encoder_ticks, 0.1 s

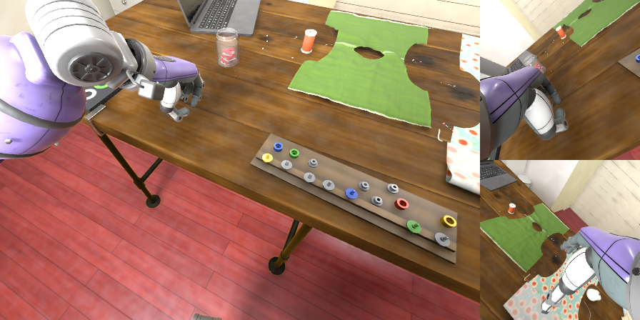R joints 151 69 -76 97 -92 96 -152, 500 -351 311, 0 0 -100, 100 0 0, 96, tips 15 -12 123, 21 106 124, 4 106 125, -13 107 122. L joints 70 53 -29 132 49 -86 36, 487 179 51, 7 -2 -100, -95 29 -8, 2, tips 17 -34 107, 18 -60 108, 7 -43 74, -10 -40 66. Torso joints 335. Base. Head 11 55. Camera 182 14 354, 56 11 -82, 20 -98 0
3767,2833,1183,3154,997,3143,315,96,15,-12,123,21,106,124,4,106,125,-13,107,122,2843,2648,1713,3550,2606,1064,2460,2,17,-34,107,18,-60,108,7,-43,74,-10,-40,66,335,0,0,2048,2178,2674

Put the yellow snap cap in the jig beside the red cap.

3767,2833,1183,3154,997,3143,315,96,15,-12,123,21,106,124,4,106,125,-13,107,122,2881,2577,1658,3577,2589,1021,2466,2,17,-34,107,18,-60,108,7,-43,74,-10,-40,65,335,0,0,2048,2178,2674
